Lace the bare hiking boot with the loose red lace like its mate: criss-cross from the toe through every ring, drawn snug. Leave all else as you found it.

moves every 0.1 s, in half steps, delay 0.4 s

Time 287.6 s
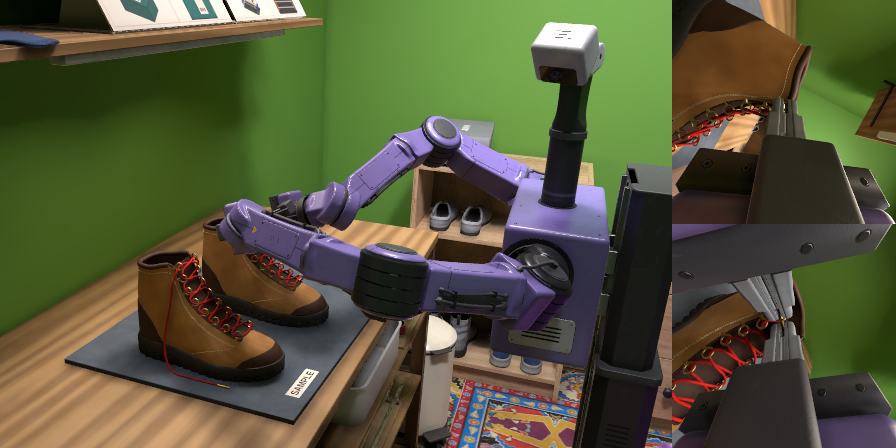C520 R457618575417537543475408530003e556580614 L452617569479536591474408530003e520593456

hold
L498502498
L496500494
L493500488
L491498479
L487496473
R502500500e500502506 L486494465
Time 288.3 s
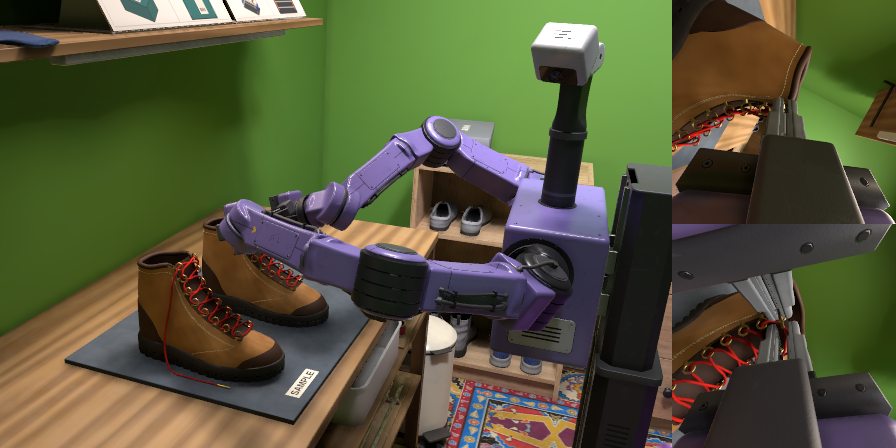C520 R457618575417537543475408530012e556580614 L452617569479536591475408530003e520594456

R512494501504496500500 L491488453498500498500
R522488501508490498500 L501480440496498496500
R521482513514480499500 L512466423495494490500
R515480525518474497500 L523452411491490485500
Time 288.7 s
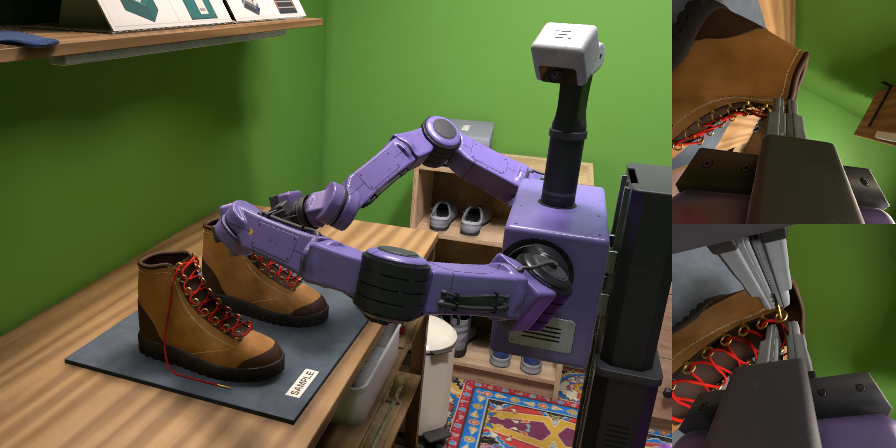C520 R457618575417537543475408530012e556580614 L450616565479536591475408530003e520594455

R504482534518472497500 L528444401489490481500e555484445
R498488532518474495500 L530440397487490481500
R497492522512482497500 L530442393487488479500
R497498510 L530440391489488479500
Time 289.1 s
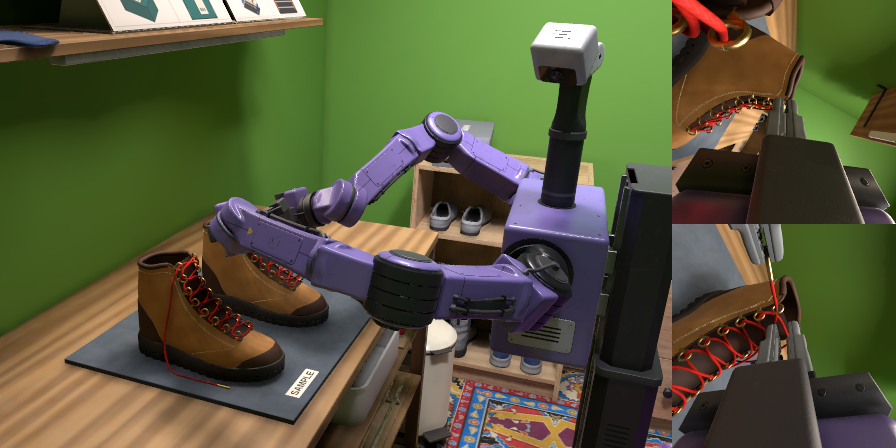C520 R459616576415535539473407524012e557578617 L451612555478538590471409531003e524593450

L530440391489488479500
L530440391489488481500
L530440393487488481500
L530440393487488479500
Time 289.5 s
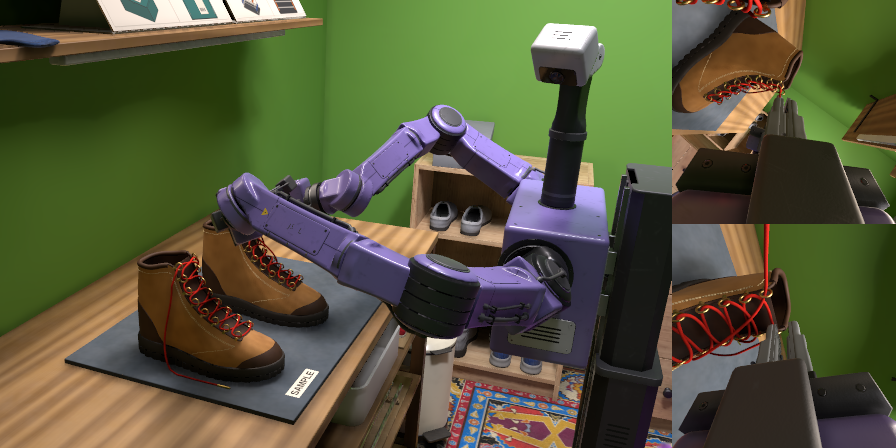C520 R459613581411534530468406511012e561576627 L455602538477546586459415534003e533591441

L530438393487490479500e519500487
L530438393487490479500e515502491
L528442397487490481500e506500496
L527448405489490483500e504492500
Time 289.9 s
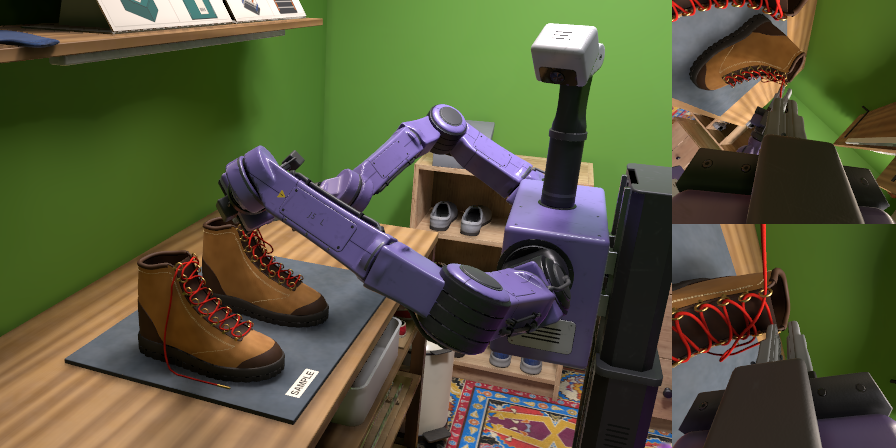C520 R459613581411534529468406510012e561576627 L460592520476554581448422536003e540592435

L522458423491492485500
L517468443493494490500
L510480466
hold
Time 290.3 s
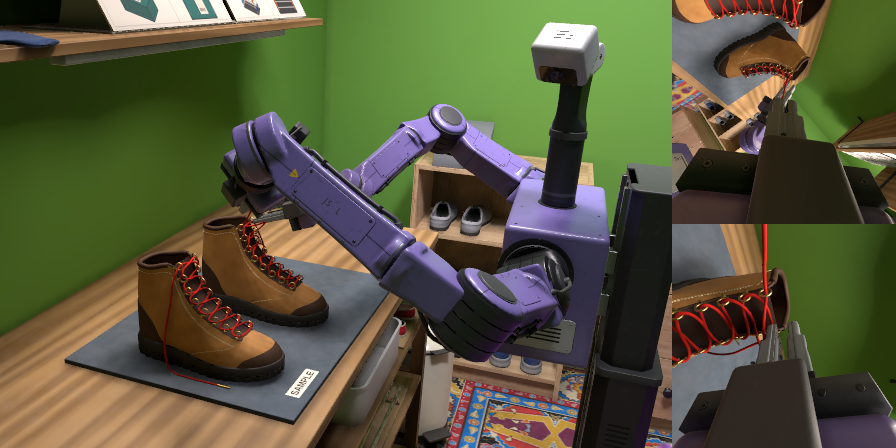C520 R459613581411534529468406510012e561576627 L465582502478561576437431537003e543593432

hold
hold
hold
hold
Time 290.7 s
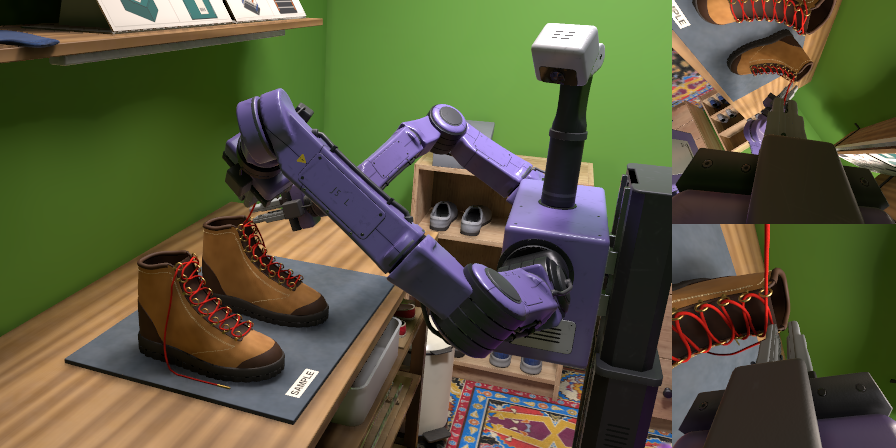C520 R459613581411534529468406510012e561576627 L468576493479565573433436537003e544591433

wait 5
L502500496
L502498494
L503496490e496502502
L503496490e492502504
L503496488
L503496488
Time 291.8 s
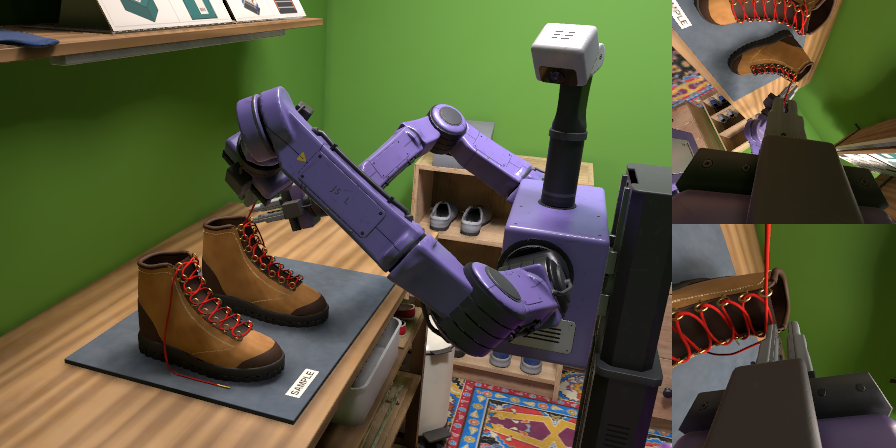C520 R459613581411534529468406510012e561576627 L468576493479566573432437538003e544591433

L503496488
L505496490
L502498492
hold
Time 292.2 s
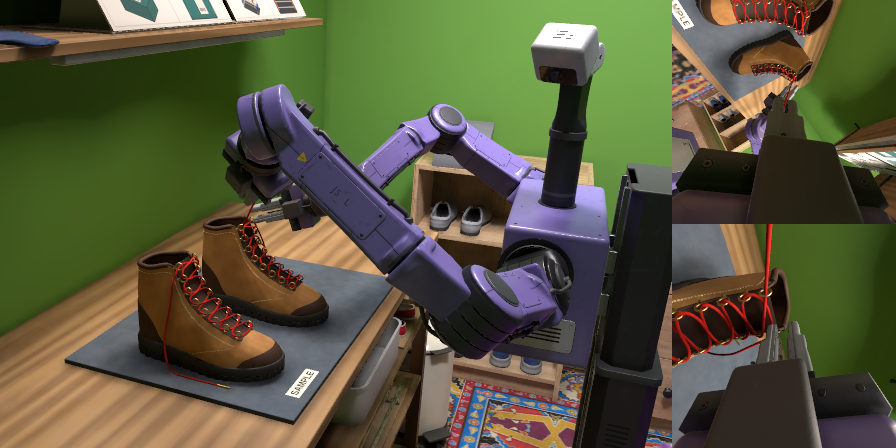C520 R459613581411534530468406510012e561576627 L468575491479566573432437538003e543592433

hold
hold
hold
R524492497e511490513 L507522512498494494500
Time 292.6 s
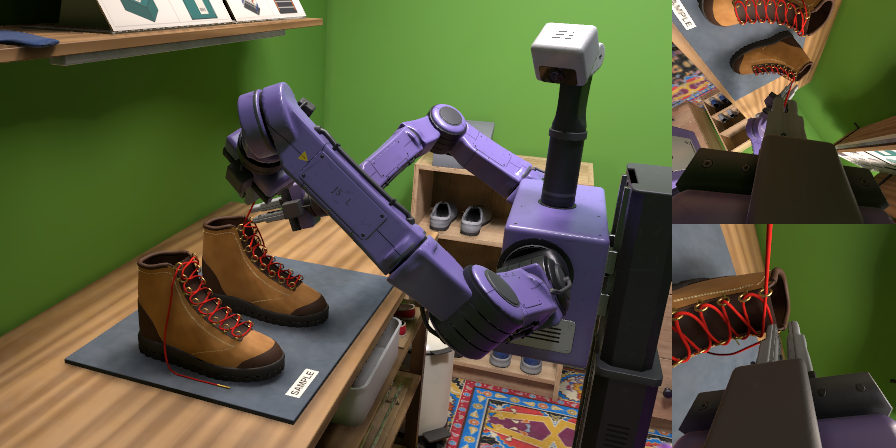C520 R459613581411534529468406510012e561576627 L469574489479566572432437538003e544592433

R552484497498500496500e523478523 L515546525495488488500
R586472511491502481500 L522578543491480481500
R604468532486504467500 L529596556487476477500
R617464549478506455500 L533610564485474475500
R621466557477508447500e576464574 L532614566485472473500
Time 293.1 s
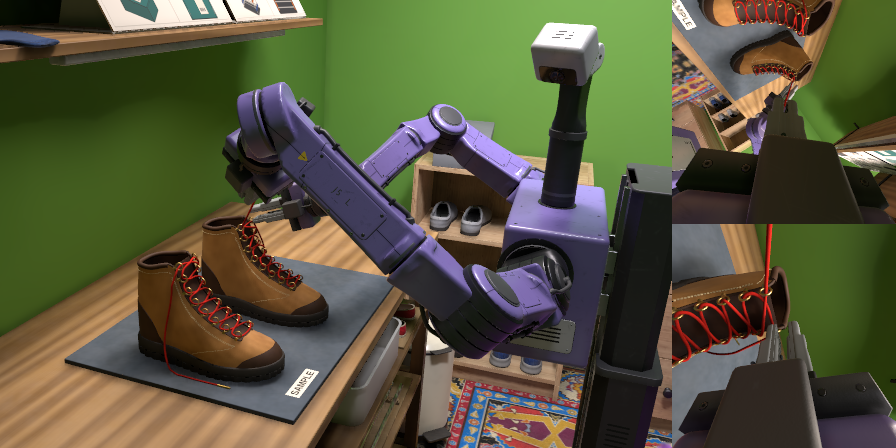C520 R460613581411534530468406510012e561575628 L469574489479566572432437537003e544592433

R625464561475508443500e576474572 L532618566485472473500
R625464561475508441500e575480564 L532618566486470471500
R623464559475508443500e573482556 L534618566486472471500
R617464555477508447500e568484544 L534616566486472471500
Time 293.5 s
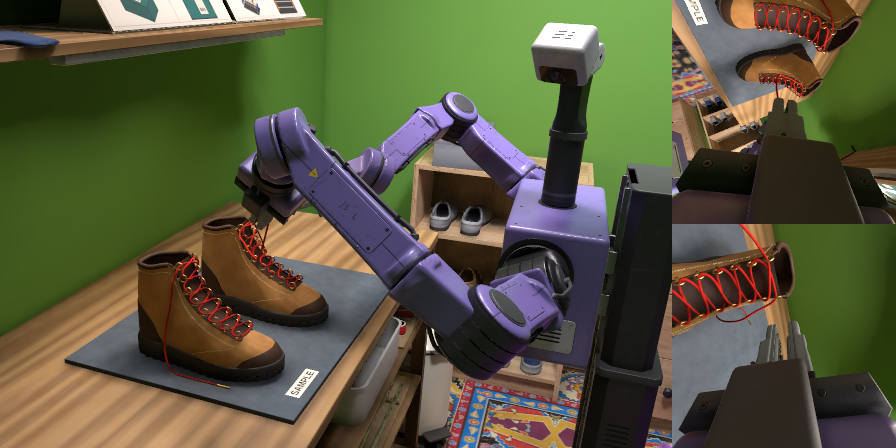C520 R475608584417548528455412517012e569569636 L473589497478573565421448531003e546598430

R600468546480506455500 L534616566485472473500
R578476534484504463500 L534618566485470473500
R547488521 L534616566485470473500
R524496509495502488500 L536616566487472473500e470456530
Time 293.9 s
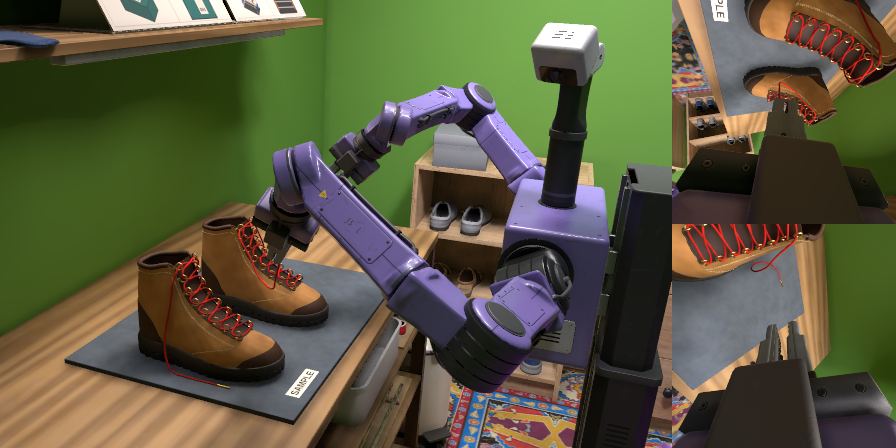C520 R495602595438575523432434530012e582565648 L478608509481581555409464521003e546601429

L536612566487474473500e471418546
L533608562487474475500e476384565
L527606550485476479500e475374583
L520606537481478483500e471390595
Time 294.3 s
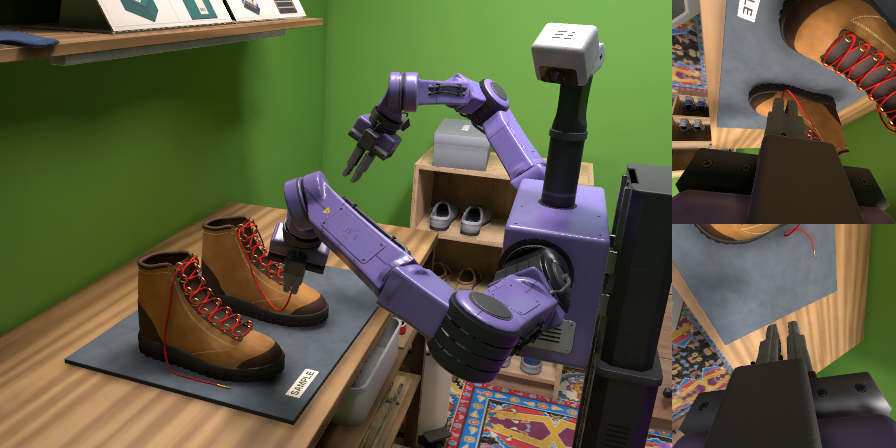C520 R510597601456588516420453538012e590564653 L484627520486588545402481507003e543599431

L513596523483486489500e473416591
L505580512484492493500e475440581
L500552504490498497500e487462553
L500526500494500500500
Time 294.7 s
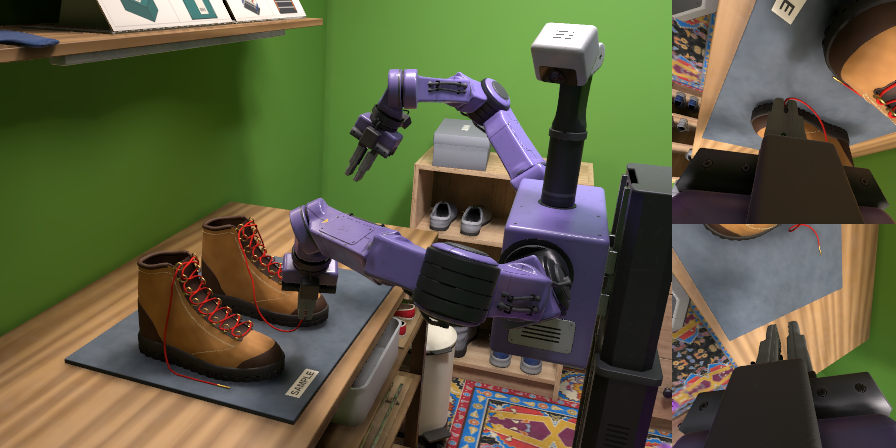C520 R511597601458589516419455539012e590564653 L490646531493593536400496493003e538583441

hold
hold
hold
hold
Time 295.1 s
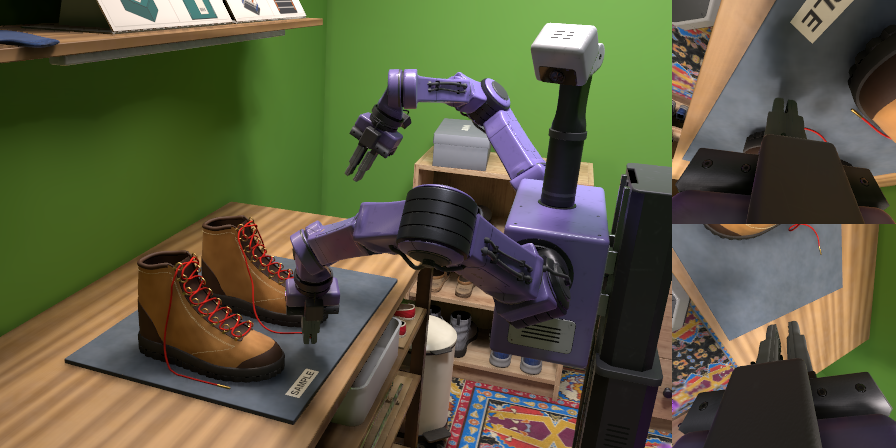C520 R511597601458589516419455539012e590564653 L491660534497596527401500487003e533572455

L498502500500500500511
hold
L500502500
hold
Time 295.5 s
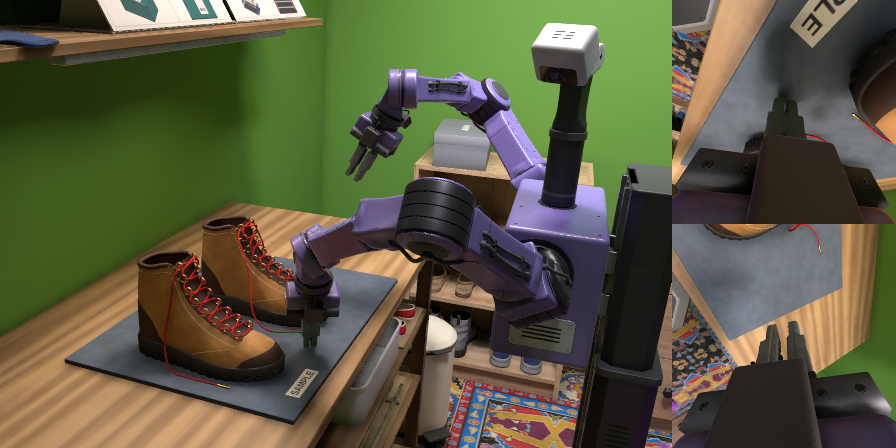C520 R511597601458589516419455539012e590564653 L491661533497597526401500487003e533571456

hold
hold
hold
R500502500500500500538 L500480500500500500536e514484501
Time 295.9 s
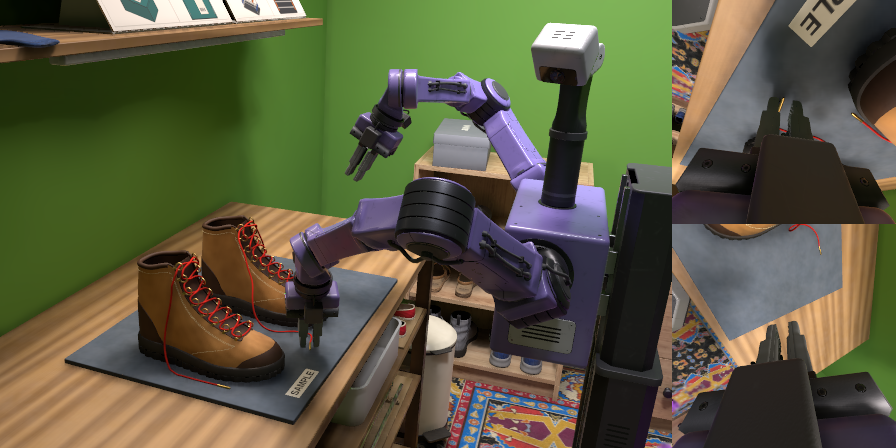C520 R511597601458589516419455539012e590564653 L491661533497597526401500487014e533571456

L500454500e526470503
L498422494496506502500e538462498
L497402486492512504500e542466492
L495390474488520505500e543472488
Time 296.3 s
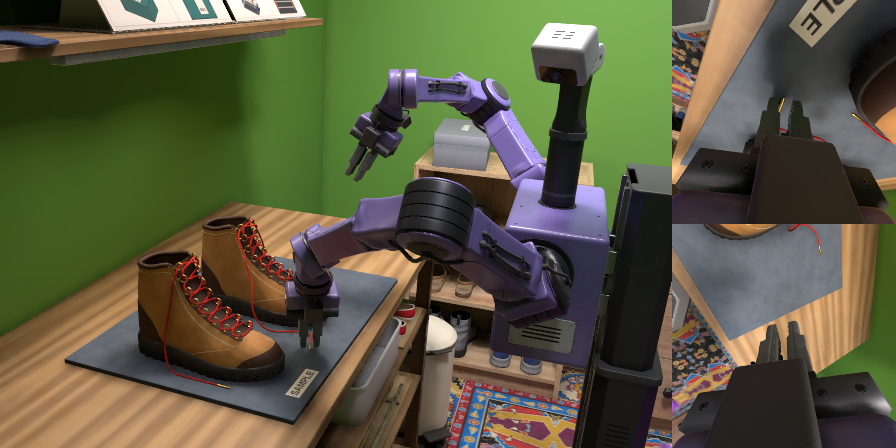C520 R511597601458589516419455539012e590564653 L491661533497597526401500487014e533571456

L492388465484528507500e543474488
L490388457479532509500e538476492
L490392455477536511500e531484492
L490396455475534511500e526486493
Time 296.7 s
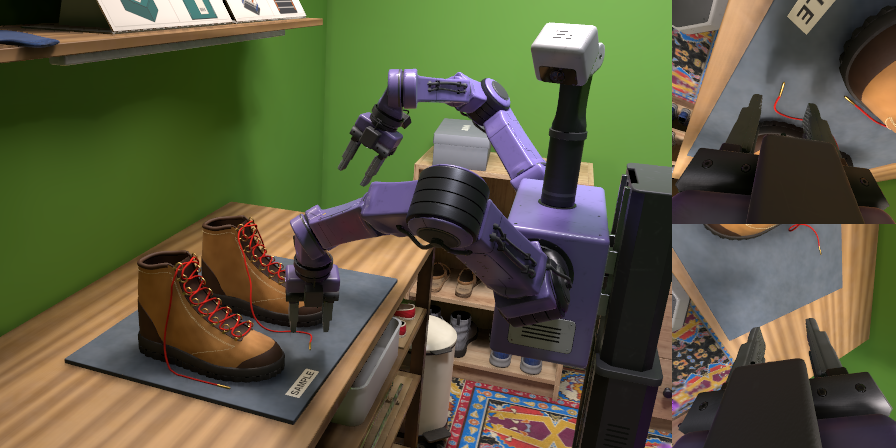C520 R511597601458589516419455539050e590564653 L491650533496597524401499489050e538566456

L490404457477532509500
L492420464481528509500
L493440474486522505500
L497466484
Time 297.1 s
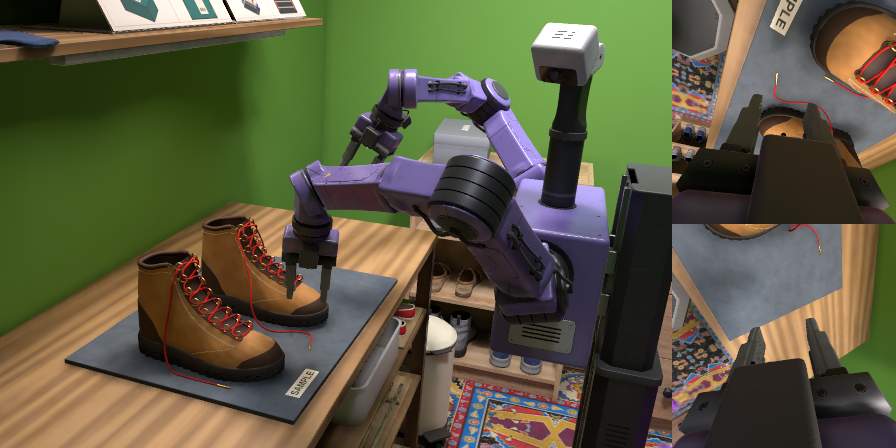C520 R511597601458589516419455539050e590564653 L489631526495599515400494506050e544562454

hold
L498498498498502502500
hold
hold
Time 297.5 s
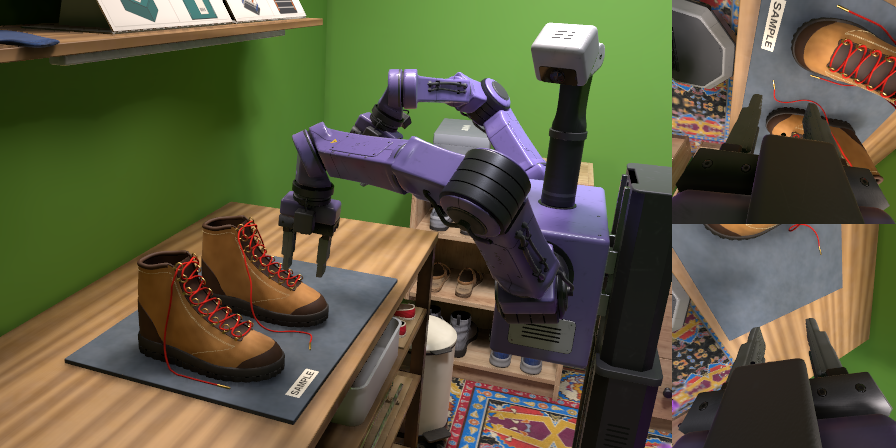C520 R511597601458589516419455539050e590564653 L488616520491599505403490524050e548560453

hold
hold
hold
hold
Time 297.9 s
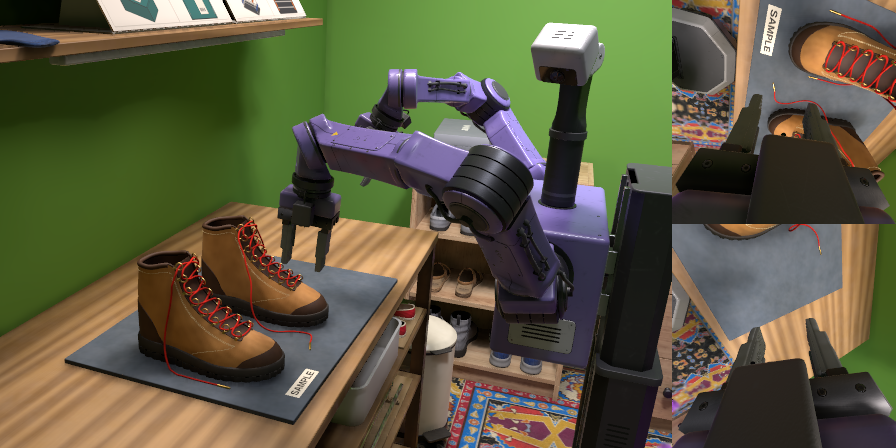C520 R511597601458589516419455539050e590564653 L488614519491599504404490527050e548560454

hold
hold
hold
hold
